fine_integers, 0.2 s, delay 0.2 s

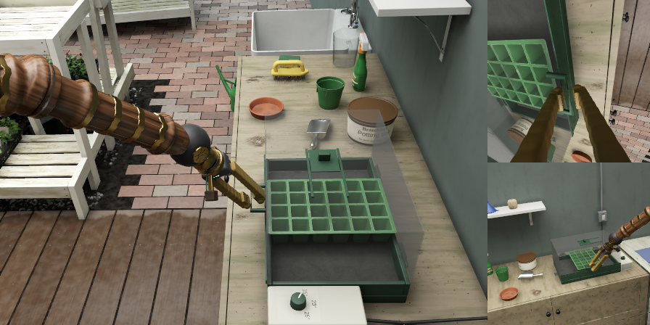R 618 539 99, 40 38 -83, -90 0 -44, 20. Camera 654 -444 983, -4 79 -61, 100 2 -4
61840,53942,9853,-18874,17258,-604,2029

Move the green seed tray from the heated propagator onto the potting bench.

61858,54032,9694,-18885,17259,-590,40
